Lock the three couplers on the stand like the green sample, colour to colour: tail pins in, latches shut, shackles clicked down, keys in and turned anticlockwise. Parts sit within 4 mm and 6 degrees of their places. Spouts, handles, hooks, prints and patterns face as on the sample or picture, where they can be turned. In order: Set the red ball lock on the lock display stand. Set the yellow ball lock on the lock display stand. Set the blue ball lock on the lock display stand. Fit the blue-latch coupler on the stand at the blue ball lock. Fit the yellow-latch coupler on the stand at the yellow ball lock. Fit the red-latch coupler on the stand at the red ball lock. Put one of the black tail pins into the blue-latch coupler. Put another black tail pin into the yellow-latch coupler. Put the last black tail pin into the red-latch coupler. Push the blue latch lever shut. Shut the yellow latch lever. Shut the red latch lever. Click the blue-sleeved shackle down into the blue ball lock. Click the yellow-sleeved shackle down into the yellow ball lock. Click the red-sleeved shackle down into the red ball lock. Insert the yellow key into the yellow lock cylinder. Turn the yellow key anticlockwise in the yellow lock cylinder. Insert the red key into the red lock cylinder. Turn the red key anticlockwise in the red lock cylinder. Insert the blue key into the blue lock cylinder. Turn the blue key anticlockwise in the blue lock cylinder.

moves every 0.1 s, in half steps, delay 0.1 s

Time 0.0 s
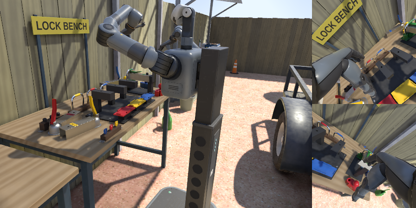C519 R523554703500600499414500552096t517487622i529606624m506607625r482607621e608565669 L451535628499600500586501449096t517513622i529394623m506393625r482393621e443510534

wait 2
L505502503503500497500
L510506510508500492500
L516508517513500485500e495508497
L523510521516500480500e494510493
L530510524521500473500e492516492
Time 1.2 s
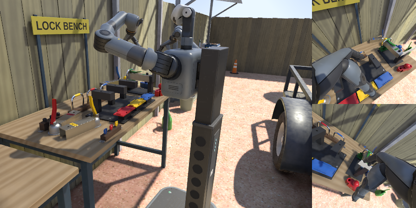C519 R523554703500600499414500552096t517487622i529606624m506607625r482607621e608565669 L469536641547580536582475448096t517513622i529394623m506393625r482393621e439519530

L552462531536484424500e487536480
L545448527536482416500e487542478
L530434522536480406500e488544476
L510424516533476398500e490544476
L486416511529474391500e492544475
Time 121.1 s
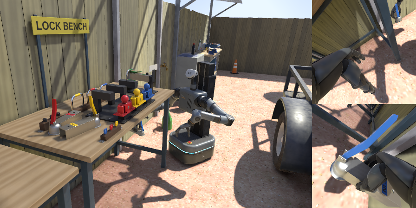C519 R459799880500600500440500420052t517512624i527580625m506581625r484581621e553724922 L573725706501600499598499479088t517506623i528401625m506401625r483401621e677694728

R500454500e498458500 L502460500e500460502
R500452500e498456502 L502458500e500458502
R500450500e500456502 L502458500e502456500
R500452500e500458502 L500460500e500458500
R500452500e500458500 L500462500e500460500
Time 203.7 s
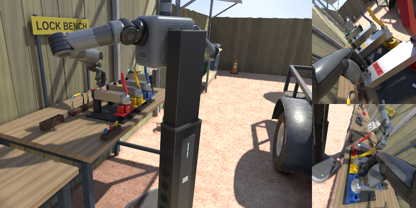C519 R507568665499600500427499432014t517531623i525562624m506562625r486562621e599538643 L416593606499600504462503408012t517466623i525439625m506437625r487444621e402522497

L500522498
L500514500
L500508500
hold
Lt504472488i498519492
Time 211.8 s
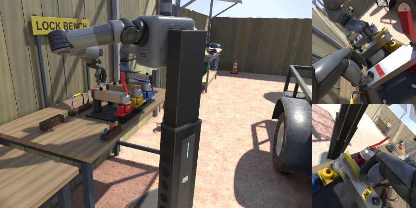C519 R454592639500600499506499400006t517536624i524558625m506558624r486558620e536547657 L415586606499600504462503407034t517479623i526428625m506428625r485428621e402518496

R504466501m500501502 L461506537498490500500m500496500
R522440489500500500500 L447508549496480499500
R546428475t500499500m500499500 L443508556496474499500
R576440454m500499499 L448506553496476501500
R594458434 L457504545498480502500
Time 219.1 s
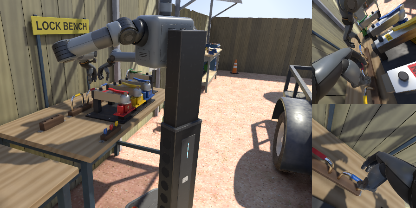C519 R405600685500600500407500538040t517519623i526575625m506575625r485575621e512546646 L397589624499600500484500401040t517481623i526425625m506425625r485424621e399528512

R500536500i500495500m500495500r500495500
R500536502t500504500i500495500m500495500r500495500
R500532500t500503500i500495500m500495500r500495500
R500526500t499503500i500495500m500495500r500495500
R500518500t499504500i500495500m500495500r500495500
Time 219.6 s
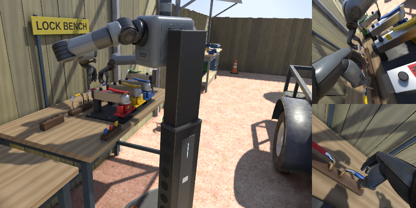C519 R405609686500600500407501538024t517526623i525566625m506567625r486567621e510546644 L397589624499600500484500401040t517481623i526425625m506425625r485424621e399528512

R500512500i500495500m500495500r500495500
Rt500504500i500495500m500495500r500495500
Rt500504500i499495500m500495500r500495500
Rt500504500i499495500m500495500r500495500
Rt500499500i500498500m500494500r500495500
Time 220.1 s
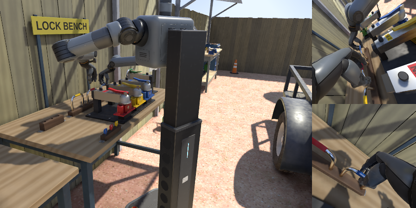C519 R405611686500600500407500538013t516530624i525560625m506560625r486560621e509546643 L397589624499600500484500401040t517481623i526425625m506425625r485424621e399528512

Rt501507498i500496498m500498499r500495500
Rt502521493i499490496m500496497r500497499
Rt504533486i499485493m500494495r500496498
Rt504534485i499483493m500492496r500495498
Rm500491496
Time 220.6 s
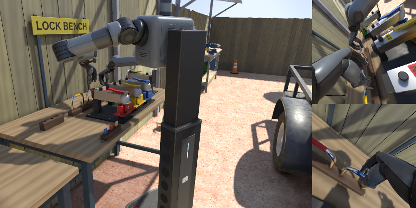C519 R405611686500600500407500538009t516532623i524558624m506558624r487557621e509546643 L397589624499600500484500401040t517481623i526425625m506425625r485424621e399528512

Ri499482492
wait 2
R500496500
R502478500
R502454500
R504426501
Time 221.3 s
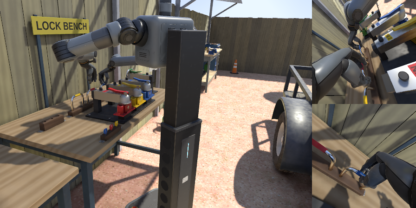C519 R405606686500600500407500538009t516533623i524558624m506558624r487557622e511546645 L397589624499600500484500401040t517481623i526425625m506425625r485424621e399528512

R513406503
R529390512
R548390520r500494497e549486544
R564396529
R577402534
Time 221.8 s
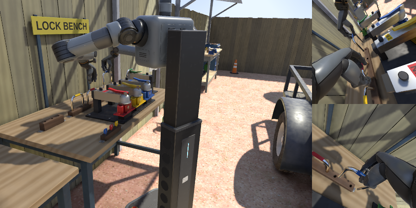C519 R415579690500600500408500538009t516533623i525558624m506558624r487557621e522544654 L397589624499600500484500401040t517481623i526425625m506425625r485424621e399529512

R590412527500498498500
R600424516
R610440498
R617454484
R620470469
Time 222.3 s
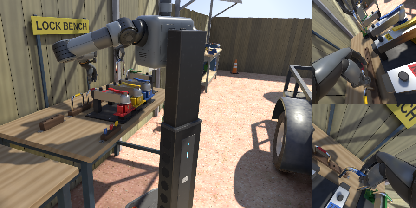C519 R442561693500600500407500537009t516533623i525558624m506558624r487557621e545545660 L397589624499600500484500401040t517481623i526425625m506425625r485424621e399529512

R620482459
R618494451
R615502447
R613518446498498498500
R606532450
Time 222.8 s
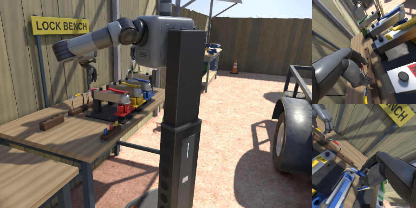C519 R473560680500600501407499537009t516533623i525558624m506558624r487557621e575550651 L397589624499600500484500401040t517481623i526425625m506425625r485424621e399529512

R587550458
R567562469
R543564480500500498500
R522560489
R509546496
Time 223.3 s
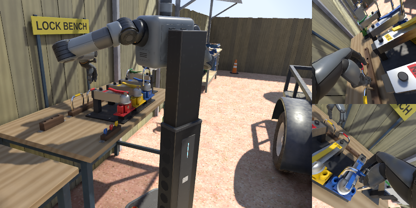C519 R489575672500600500407500537009t516533623i525558624m506558624r487557621e593553635 L397589624499600500484500401040t517481623i526425625m506425625r485424621e399529512

R503532497
R502514500
hold
R500498498
hold
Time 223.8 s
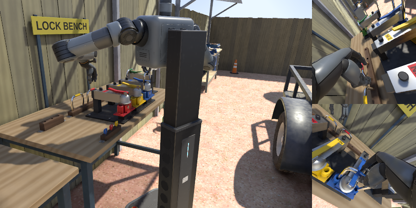C519 R490580672501600500407500537009t516533623i525558624m506558624r487557621e594553634 L397589624499600500484500401040t517481623i526425625m506425625r485424621e399529512

hold
hold
R498508498498498500500
R498518498496496501500
R498528498498496500500
R500534500
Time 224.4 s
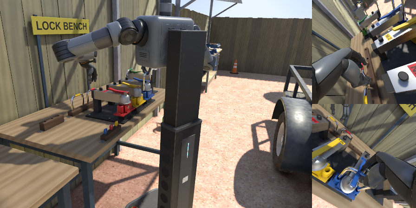C519 R489583672500600499406501535009t516533623i525558624m506558624r487557621e593554633 L397589624499600500484500401040t517481623i526425625m506425625r485424621e399529512

R500538500
R500542498
R500538500
R500532500
R500524500
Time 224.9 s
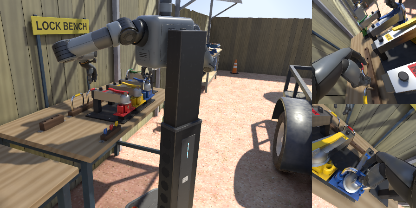C519 R489593672500600499406500535009t516533623i524558624m506558624r487556621e593556630 L397589624499600500484500401040t517481623i526425625m506425625r485424621e399528512

R502528498
R502528500r500496499
hold
hold
hold
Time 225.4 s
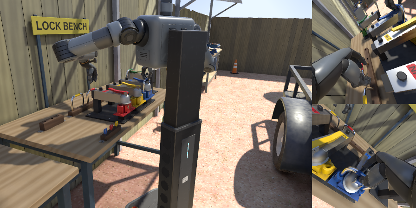C519 R489594672499600500406499535009t516532623i524557624m506557624r487556621e593556630 L398589623499600500484500401040t517481623i526425625m506425625r485424621e399529512

R500514500
R500502500
R500496500
R500492498
R500492498
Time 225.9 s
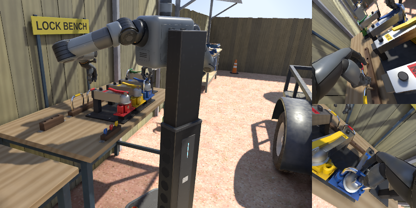C519 R489593672501600499406501535009t516532623i524558624m506558624r487556621e594556630 L397589624499600500484500401040t517481623i526425625m506425625r485424621e399529512

R500492498500500502500
hold
hold
R498496498t502517495i499490497m500495498r500497499 L500500498
R498500498t500501500i500499500m500499500r500499500
Rt500499500i500501500m500501500r500501500
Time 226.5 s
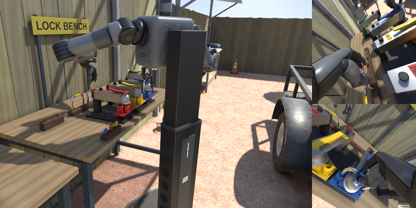C519 R489593672500600499406500535010t516532623i524558625m506558624r487556621e594556630 L397589624499600500484500401040t517481623i526425625m506425625r485424621e399528512

Rt500499500i500502500m500502500r500502500
Rt500499499i500502499m500503499r500503500
Rt500499500i500503500m500503500r500504500
Rt501493499i501509500m500509500r499509500
R502498500t501487500i501514501m500514501r499514500
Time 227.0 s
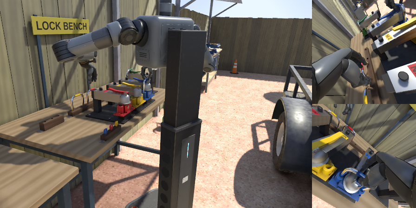C519 R489593672500600499406500535019t516527623i525563624m506563624r486562621e594556630 L397589624499600500484500401040t517481623i526425625m506425625r485424621e399529512

R502478500t500490500i501512500
R507458505t500495500r499509500
R528454526
R554458549
R579470570e538466494
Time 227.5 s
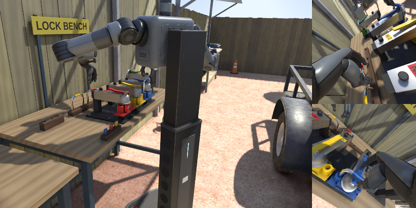C519 R493585675500600499406500535040t517518623i526575624m506575625r485575621e598551632 L397589624499600500484500401040t517481623i526425625m506425625r485424621e399529512

R590484580e534470488
R587494577e528476490
R577498569
R562502558
R549502546
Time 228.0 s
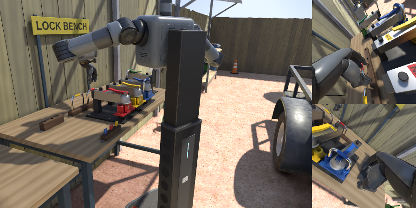C519 R516581695499600499406500535040t517518623i526575624m506575625r485575621e605545629 L397589624499600500484500401040t517481623i526425625m506425625r485424621e399529512

R538502532
R525502521
R513500511
hold
hold
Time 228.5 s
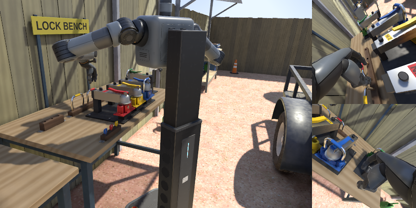C519 R523582701499600499406500535040t517518623i526575624m506575625r485575621e605544630 L397589624499600500484500401040t517481623i526425625m506425625r485424621e399529512

hold
hold
hold
L502498498
hold
R500500500 L502500500
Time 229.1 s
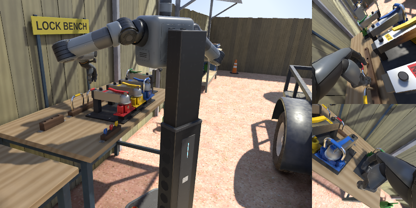C519 R523582701500600499406500535040t517518623i526575624m506575625r485575621e605544630 L397589624499600500484500401040t517481623i526425625m506425625r485424621e399528512

hold
hold
B499500501
B495500509
B488500525
R499498496 L501498494 B480499544
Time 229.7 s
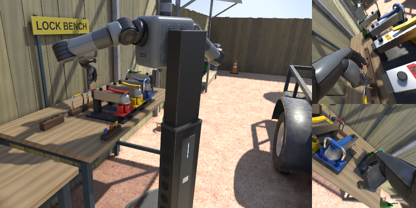C519 R522582701500600499406500533040t517518623i526575624m506575625r485575621e605544630 L397589622499600500486499401040t517481623i526425625m506425625r485424621e402528507

B473498559
L499496488 B470498565
R501496494 B469498563
B471498559
B476499550
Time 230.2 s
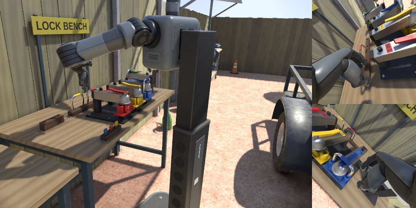C519 R498581685500600499401500512040t517518623i526575624m506575625r485575621e594544637 L395589580499600500508500400040t517481623i526425625m506425625r485424621e426528469

B483499534
R499504504 L497502507 B490500517
R499502504 L497502507
R499502504 L497502507
hold
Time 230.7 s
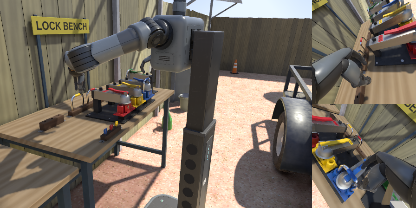C519 R491581679500600499400500503040t517518623i526575624m506575625r485575621e592544638 L397588564499600500517500401040t517481623i526425625m506425625r485424621e435528460

hold
hold
hold
hold
hold
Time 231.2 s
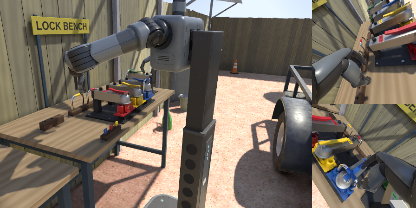C519 R491582679500600499400500503040t517518623i526575624m506575625r485575621e592544638 L397588565499600500517500401040t517481623i526425625m506425625r485424621e435528460

hold
L499500504
L490500521500494500500
L482502539500486500500
L473504555500476500500
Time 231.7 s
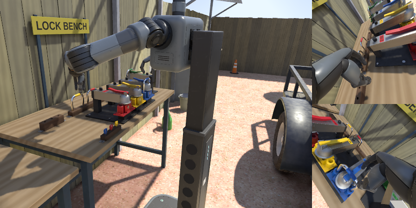C519 R491581679500600499400500503040t517518623i526575624m506575625r485575621e592544638 L395589569499600499522500402040t517481623i526425625m506425625r485424621e434531464

L467506565500464500500
L466506569500454500500
L466506569500448502500
L468506567500446502500
L469508564500444502500
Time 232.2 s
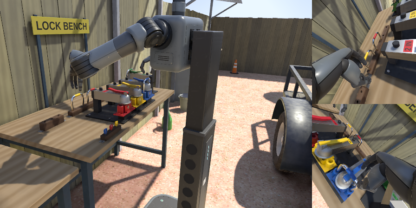C519 R491582679500600499400500503040t517518623i526575624m506575625r485575621e592544638 L386591587500600499560499420040t517481623i526425625m506425625r485424621e432541483

L466508567500444502500
L466512567500446502500
L470514566500454502500
L473514561500462502500
L476516550500474502500
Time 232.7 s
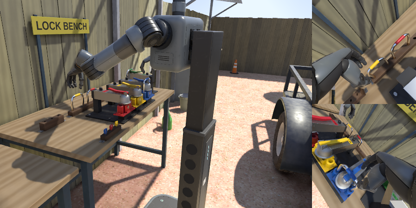C519 R491582679500600499400500503040t517518623i526575624m506575625r485575621e592544638 L378593604500600499588500452040t517481623i526425625m506425625r485424621e434544510

L480520537500484502500
L485520524500490502500
L493516514
L497510505
hold
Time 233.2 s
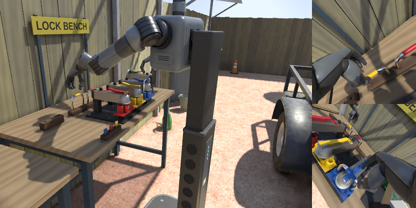C519 R491582679500600499400500503040t517518623i526575624m506575625r485575621e592544638 L374598611499600499593500462040t517481623i526425625m506425625r485424621e437543521

L500500500
hold
hold
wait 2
L502514500t500494500i500505500m500505500r500505500
L502528500500500498500
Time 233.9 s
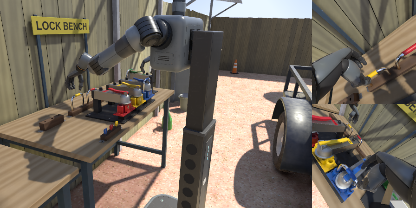C519 R491582679500600499400500503040t517518623i526575624m506575625r485575621e592544638 L374599612499600499593501462038t517480623i526425625m506426625r485425621e437543521

L502534500i500505500m500505500r500505500
L500534500t500496500i500505500m500505500r500505500
L502532500t500496500i500505500m500505500r500505500
L502526500i500505500m500505500r500505500
L500518498t500496500i500505500m500505500r500505500
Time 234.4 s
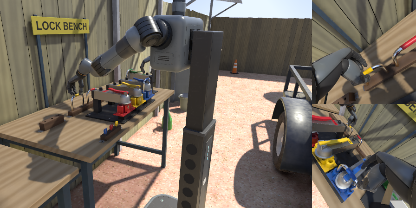C519 R491582679500600499400500503040t517518623i526575624m506575625r485575621e592544638 L375608612500600499593500462022t517473624i525434625m506434625r486434621e440545523

L500512500t500496500i500505500m500505500r500505500
Lt500496500i499505500m500505500r500505500
L500502500t500496500i499506500m500505500r500505500
Lt500496500i499506500m500506500r500505500
Lt500501500i500504500m500501500r500505500
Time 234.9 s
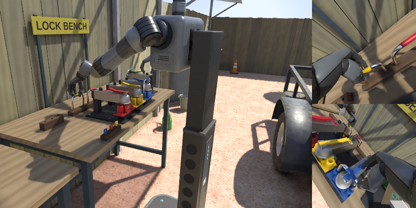C519 R491582679500600499400500503040t517518623i526575624m506575625r485575621e592544638 L375610612500600499593500462012t517469624i525441625m506441625r486441621e440545524

Lt501488496i500506497m500503498r500506500
Lt503474490i499512494m500505496r500503499
Lt504465484i499516492m500509495r500505498
Lt504467485r500506497
Lt504468486i499517493
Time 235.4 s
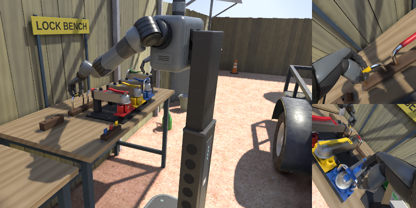C519 R491582679500600499400500503040t517518623i526575624m506575625r485575621e592544638 L375610612500600499592500462009t517467623i524442624m506442624r486442621e441545524

hold
Lr500506498
hold
L500496498
L500478498e490492492
L500456500e483486487
L500430502e480482484
L502410502e478480484
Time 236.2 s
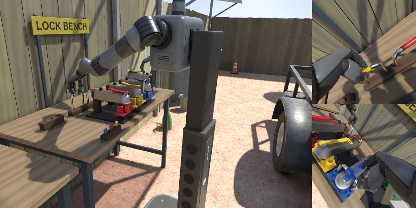C519 R491582679500600499400500503040t517518623i526575624m506575625r485575621e592544638 L375602612500600499593500462009t517467623i525442624m506442624r486442621e438543521

L509390504e475474487
L516382507e475470491
L527382512
L539386520
L558398530
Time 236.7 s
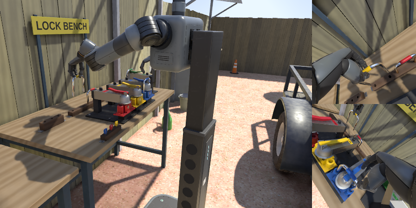C519 R491582679500600499400500503040t517518623i526575624m506575625r485575621e592544638 L380572614499600500593500463009t517467623i525442625m506442624r487443621e432536519

L576412538
L592434545
L601454549e514488542
L608476552e520494545
L610488551e525496548
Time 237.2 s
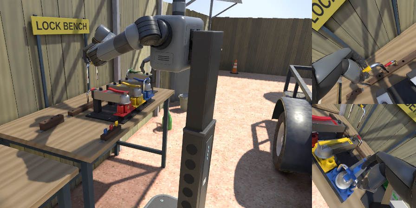C519 R491582679500600499400500503040t517518623i526575624m506575625r485575621e592544638 L405557626499600500593500463009t517467623i525442625m506442624r487443621e435533529

L611496549498502500500e514476542
L615500546e500450537
L615504538m500508497r500506497e500442535
L615508529e508452537
L617514517e511460532
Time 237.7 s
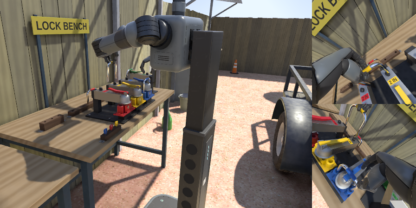C519 R491582679500600499400500503040t517518623i526575624m506575625r485575621e592544638 L436558638499600499593501462009t518467623i525441625m506442624r487443621e438523540

L618520506e515468531
L612526489e511472522
L605534476500502498500e511478520
L586540472e509488514
L570546474e513506511
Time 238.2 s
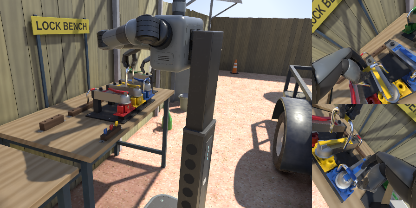C519 R491582679500600499400500503040t517518623i526575624m506575625r485575621e592544638 L465567635499600499592501461009t518467623i525441625m506442624r487444621e441516546

L547548481e514520509
L530546489e511522504
L517536494
L508524498
L502512500
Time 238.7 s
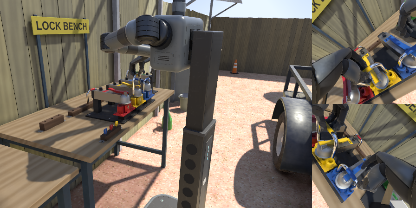C519 R491582679500600499400500503040t517518623i526575624m506575625r485575621e592544638 L473578632499600499592500461009t518467623i525441625m506442624r487444621e444521548

hold
L500498498
hold
hold
hold
L500506500502506500500
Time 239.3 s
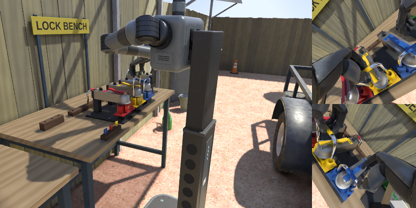C519 R491582679500600499400500503040t517518623i526575624m506575625r485575621e592544638 L473579632500600500592500461009t518467623i525441625m506442624r487444621e444521547

L500516500503512497500
L500526498502510498500
L499534496
L500540498
L500542500e507512503
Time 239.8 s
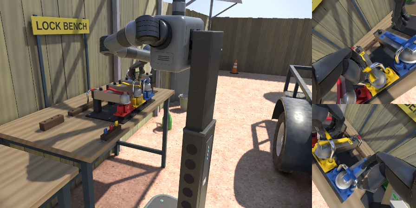C519 R491582679500600499400500503040t517518623i526575624m506575625r485575621e592544638 L472587632501600500589499455009t518467623i525441625m506442624r487444621e444525546

L502538500
L502532500
L500524498
L499524496
L502526498m500508496r500504499
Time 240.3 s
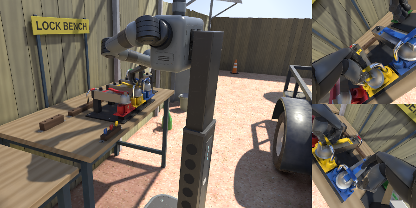C519 R491581678500600499400500503040t517518623i526575624m506575625r485575621e592544638 L472593632500600502589501455008t518467623i525442624m506442624r487444620e445527546

hold
hold
L502512498
L502500498
L502494500
L502490498
